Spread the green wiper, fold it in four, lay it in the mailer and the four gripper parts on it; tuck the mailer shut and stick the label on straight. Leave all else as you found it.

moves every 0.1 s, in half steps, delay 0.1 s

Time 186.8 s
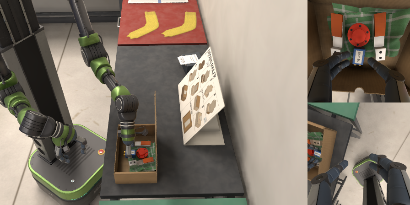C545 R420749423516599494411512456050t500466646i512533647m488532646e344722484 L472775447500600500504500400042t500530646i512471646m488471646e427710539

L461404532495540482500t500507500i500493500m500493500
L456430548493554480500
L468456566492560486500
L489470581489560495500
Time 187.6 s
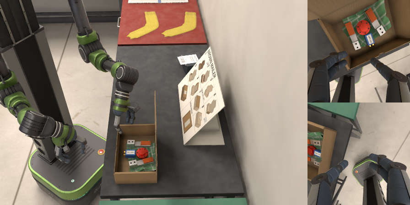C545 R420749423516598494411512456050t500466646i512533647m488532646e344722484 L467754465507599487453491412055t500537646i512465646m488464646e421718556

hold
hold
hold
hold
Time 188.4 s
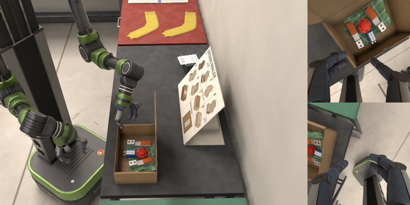C545 R421749423516599494412512455050t500466646i512533647m488532646e344722482 L469752470503598482445487418055t500537646i512465646m488464646e420718557

L497498495 B503466530
B504458537
B505451543
B506445548
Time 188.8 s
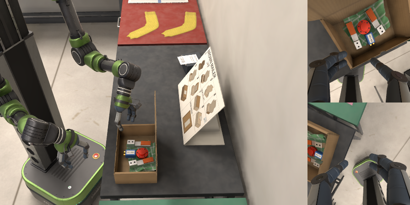C545 R424749417517598495415512448050t500466646i512533647m488532646e343722470 L468752467505598483451487414055t500537646i512465646m488464646e413718551

B507441552
B507437556
B508434558
B508433560
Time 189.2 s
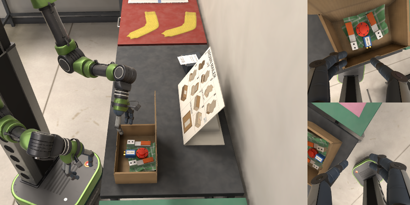C545 R431749406517598498424512436050t500466646i512533647m488532646e343722446 L467752463507598484465487407055t500537646i512465646m488464646e400718537

B508433560
B508433559
B508435556
B507439554
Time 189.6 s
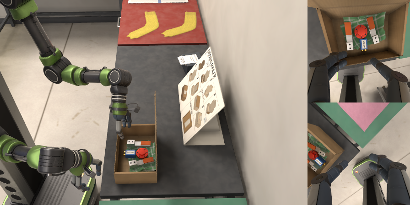C545 R443749394517598502438512423050t500466646i512533647m488532646e348722420 L467752457510598485483487402055t500537646i512465646m488464646e388718519

B507444550
B506449545
B505456539
B503463533
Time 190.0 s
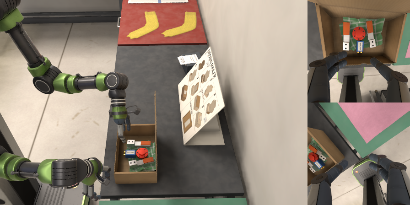C545 R453749387517599504450512415050t500466646i512533647m488532646e355722398 L468752452512598487497487401055t500537646i512465646m488464646e381718502

B502471526
B501480518
B501489510
hold
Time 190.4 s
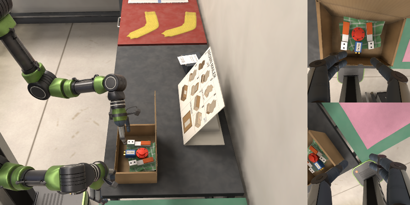C545 R458749384516598505456512411050t500466646i512533647m488532646e360722387 L468752450513598488504487401055t500537646i512465646m488464646e378718493

hold
hold
hold
hold
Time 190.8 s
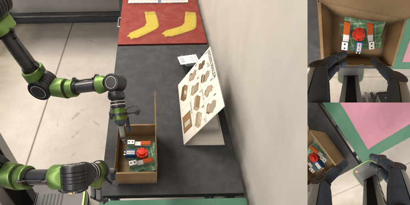C545 R458749385516599505456512411050t500466646i512533647m488532646e361722386 L469752451513598488504487401055t500537646i512465646m488464646e378718492

R521458519506480484500t500497500i500503500m500503500 L508456521493508480500
R546420541511460468500 L522414548485518462500
R570396558514444454500m500503500 L541384569475528451500
R584396563510440449500 L554380577471532452500
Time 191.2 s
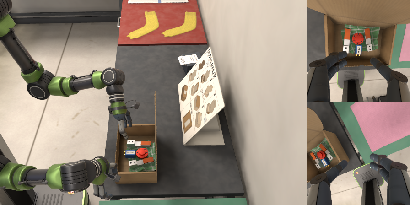C545 R463742388525596511469519407054t500464646i512535647m488535646e363721386 L471744455524595482497483402055t500537646i512465646m488464646e376718494

R598402563505440445500 L560380578477536453500
R610402559501442443500 L555380579486534456500
R611404554498448448500 L547392577497534458500
R601406546498454455500 L542412573502534462500
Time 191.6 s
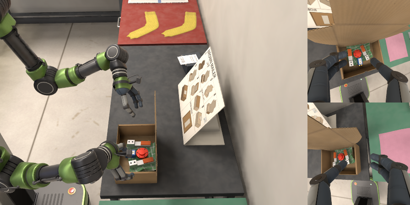C545 R477728397545586524504525403055t500463646i512535647m488535646e376720383 L480727465541585466475474407055t500537646i512465646m488464646e381717498

R580416541496460463500 L543442568501532467500
R561430535496462471500 L549472559502530474500
R541460534498458480500 L554498545500524483500
R527490535498452487500 L561514531499520488500
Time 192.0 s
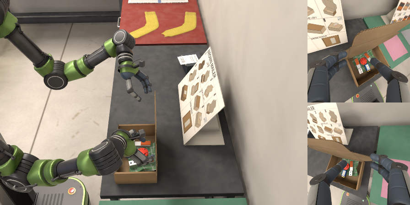C545 R493712405556574537536518408055t500463646i512536647m488535646e392715381 L489716477550575457452482414055t500537646i512465646m488464646e390713504

R522520531498456494500 L565522516
R524540524499466498500 L565524506500508497500
R535546519500478500500 L546518499
R542546514501488502500 L524514500
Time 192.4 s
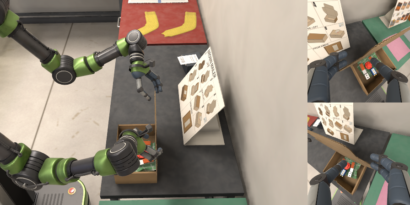C545 R498715410549573548556516419055t500463646i512536647m488535646e401711381 L500719480549573453445484418055t500537646i512465646m488464646e400708506

R532550511 L506528501
R516560506 L498546501
R502560503498506501500 L494556499500492500500
R496552501498516501500 L492550499498484501500
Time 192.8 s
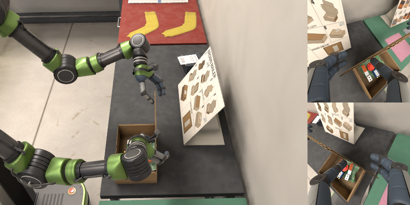C545 R503724412546573551559517421055t500463646i512536647m488535646e405709381 L502725480549573453445484418055t500537646i512465646m488464646e401707506

R491532501498528504500 L489532498500472503500
R487514502498538504500 L487516499501462504500
R484502502499546506500 L486502498502456506500
R484498502499548506500 L486498498502452506500
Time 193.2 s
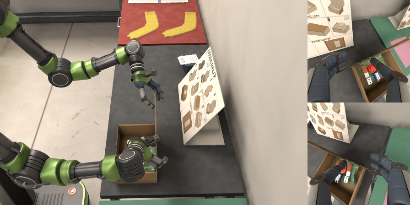C545 R502730412552575542546517413056t500463646i512536647m488536646e399712382 L501730480554574461459483411055t500537646i512465646m488464646e395711505

R483498504499548506500 L485498496500452507500
R485500506499548508500 L485498493500450507500
R484500509500548510500 L486498490500452510500
R482498510501548512500 L485498489498452511500
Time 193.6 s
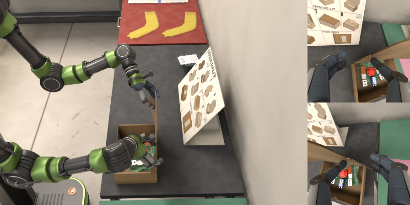C545 R500730413558577526520518404056t500463646i512536647m488536646e390716385 L499730480559577477485483403056t500537646i512465646m488464646e387715502

R484498512502548513500 L484498487498452514500m500500501
R482498513502548513500 L484500484498452514500t500501500
R482498520504548512500 L485500479496450512500
R482498527504548512500 L483500473495452511500m500501500
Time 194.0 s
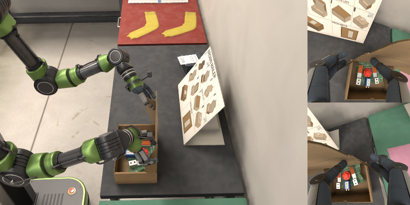C545 R498730414557582511493519402055t500464646i512536647m488536647e384718388 L496730478557582492512482403055t500536645i512465646m488463647e381717499

R483498532505546511500t500499499 L485498469494454509500t500502500
R487498534506540508500m500499500 L487498465496460508500t500503500m500502499
R490498534503530505500m500498500 L492498464496470505500m500503499
R491498536502518503500t500497500 L494498463498482504500t500504500
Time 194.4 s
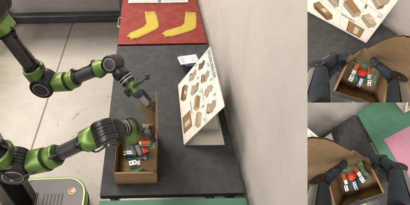C545 R496730418553585500468520407055t500465645i512536647m488538647e381719390 L494730474553585503537481409055t500535645i512465646m488462647e378718496

R493498535502512503500t500497501m500497500 L496498463497490502500m500504499
R494498533 L496498466498492501500t500504500
R497498524501504502500m500496500 L497498475t500503501
R495494511 L496494488t500503501m500504499
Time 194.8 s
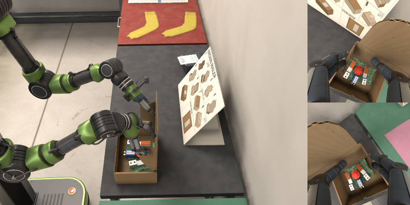C545 R495730424552586497461520410058t500462645i512536647m488538647e381719392 L494730469552585506544480412057t500538645i512465646m488463647e378718494

R491474484m500495499 L490474514t500502501m500505499
R484452460m500494499 L483452539m500503500
R475434440t500501500 L474434560t500495499i500503500m500504500
R467430428 L463430570t500491499i500506500m500505500
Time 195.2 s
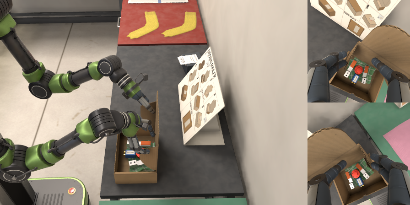C545 R494727422551586497461520410057t500462646i512536647m488537647e381719392 L493727470552585506544480413058t500540646i512465646m488464646e378718494

R460430423m500498500 L457430574t500489498i500507499m500506499
R460434426m500502500 L455434571t500501500i500498500m500498500
R469454446 L466452553
R482474471m500503500
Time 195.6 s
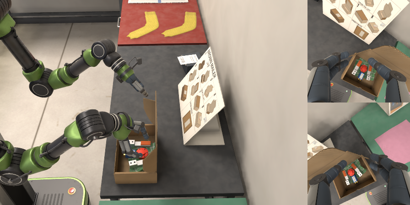C545 R488716410552586497461521410055t500462646i512536647m488533646e380719389 L487716481552585506544479413045t500531644i512470646m488469646e377718497

hold
L497498502
hold
hold
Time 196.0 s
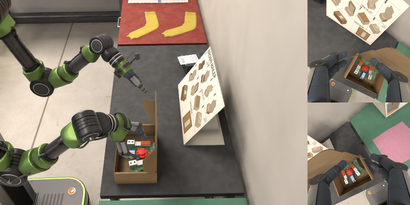C545 R486713406551586497461520410056t500463646i512536647m488536646e381719389 L485713485552585506544480413055t500537645i512465646m488464646e377718497

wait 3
L499498498
hold
hold
L497498500
hold
hold
R506480501519502513500t500508500i500492500m500492500 L509506513484498519500t500498500i500501500m500501500
R514464502537504528500t500512500i500488500m500488500 L523514526468496535500t500492499i500506500m500506500
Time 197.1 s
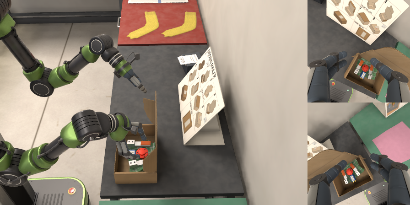C545 R486713407551586497461520410056t500463646i512536647m488536646e381719389 L484713485552585506544480413055t500537645i512465646m488464646e377718497

R518460505553508536500t500502500i500499500m500499500 L540526543455492547500t500497500i500502500m500502500
R518466505559510539500t500508498i500494499m500494499 L549538549450488550500t500491498i500508499m500508499
R518470505564514536500t500504500i500496500m500497500 L548542547447480547500t500502501i500499500m500499500
R520468503566516532500t500509498i500493499m500493499 L542542539448470541500
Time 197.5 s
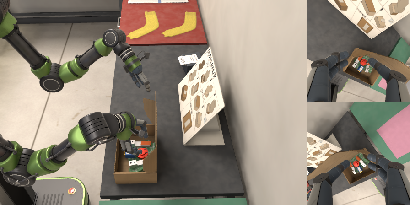C545 R489708408536592517453534419043t500470645i512529647m488530646e391715386 L489717490532594489552473419046t500532645i512468646m488468646e389714502

R524466503568518530500t500515495i500487496m500488497 L535542529448464537500m500497501
R531468505567518529500t500500501i500499500m500498500 L530546518449464536500
R536474509565522533500t500503500i500497500m500497500 L521558502454470532500t500501500
R539484514561524535500t500493503i500505502m500504502 L515564487461478525500
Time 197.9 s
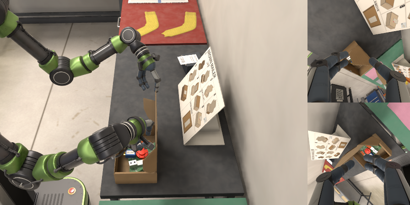C545 R492703409524586544440549437022t500481643i512520645m488521645e397713382 L495723494515593468570467437049t500533646i512468646m488467647e396710508

R537496521558528537500 L507550485476486514500
R532508529551528538500
R523524540538522530500 L498508497
R517536552523514518500t500499500
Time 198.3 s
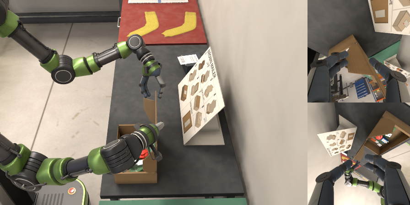C545 R499701413516568571420551468030t500476645i512523646m488523646e400711380 L498733493508586450582466453050t500534646i512467646m488467647e397709509

R512548562 L497500500500500500500
R510552566t500504500i500497500m500496500
R507538549i500496500
R502522528t500504500m500495500
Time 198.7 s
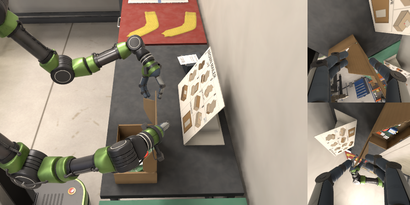C545 R502708422514562577415547478030t500476645i512523646m488523646e398712383 L498733492508586450582466454050t500534646i512467646m488467647e397710509

Rt500504500i500496500m500495500
Rt500504500i500496500m500496500
Rt500504500i500496500m500495500
Rt500504500i500496500m500495500
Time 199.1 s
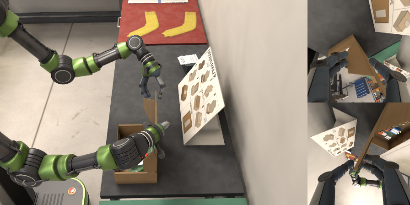C545 R502711426515562577415547478020t500481645i512519646m488517646e397713385 L498733492508586450582466454050t500534646i512467646m488467647e397710509

Rt500504500i500495500
Rt500504500i500495500m500495500
Rt500504500i500495500m500495500
Rt500502500i500501500m500495500
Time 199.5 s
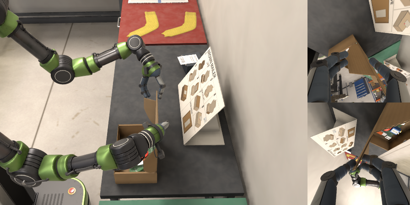C545 R502711426515562577415547478011t500486645i512515647m488512646e397713385 L498733492508586450582466454050t500534646i512467646m488467647e397710509

Rt500499500i500501500m500495500
Rm500495500
Rt500505498i500495498m500498499
Rt500515494i500487496m500492496
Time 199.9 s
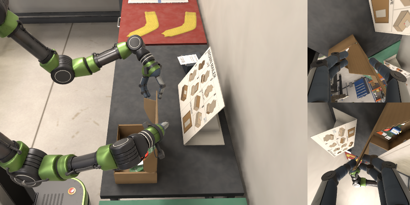C545 R502711426515562577415547478009t500486646i512516647m488508647e397713385 L498733492508586450582466454050t500534646i512467646m488467647e397710509

Rt500519491i500484494m500489494
R494498499502502499500i500484493m500490494
R477504499504508488500t500517491i500481492m500490495
R459508497508516473500t500519490i500479491m500489494
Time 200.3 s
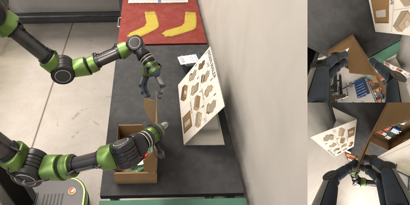C545 R502711426515562577415547478000t500491644i512514647m488502644e397713385 L498733493508586450582466454050t500534646i512467646m488467647e397710509

R444516498512520455500t500520489i500479491m500489494
R444524498514520444500m500488494
R452534497517516437500
R460542499517514434500
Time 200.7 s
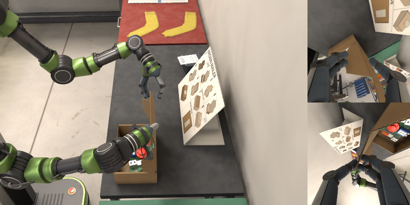C545 R496712426534553578424565489000t500490644i512512646m488502644e381719386 L498733493508586450582466454050t500534646i512467646m488467647e397709509

R470550499517514434500i500483492m500489494
R476556500517514434500t500522488i500485494
R482558498520510435500i500488495
R487558499522508433500i500491496
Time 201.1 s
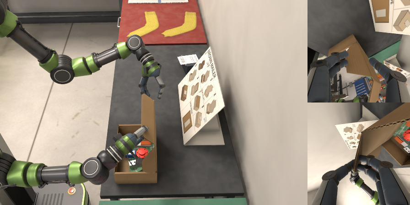C545 R490717426554529579453588500000t500489644i512506644m488502643e366721387 L498733492508586450582466454050t500534646i512467646m488467647e397709509

R493554497523506432500i500493497m500486493
R499552498523504435500
R503550498521502436500t500522488i500495498m500484492
R508546497520498442500
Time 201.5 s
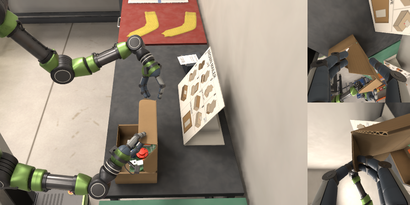C545 R489724426561502579484598510000t500490644i512504643m488504644e369721387 L498733492508586450582466454050t500534646i512467646m488467647e397709509

R505534497516498457500i500497499m500482491
Rt500518491i500498499m500485493
R496502498501500502500t500507497i500499500m500494498
R493490497495502518500t500500499i500501500m500500499
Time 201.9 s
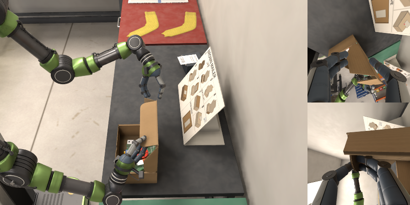C545 R490730426557474578516597521000t500489644i512503643m488506645e386717387 L498733493508586450582466454050t500534646i512467646m488467647e397709509

R490484497492502527500t500499500i500503500m500502500
R490478497492502530500t500498499i500504500m500503500
R493476497491502536500t500498499i500505500m500505500
R494474499489502540500t500489500i500515502m500515501
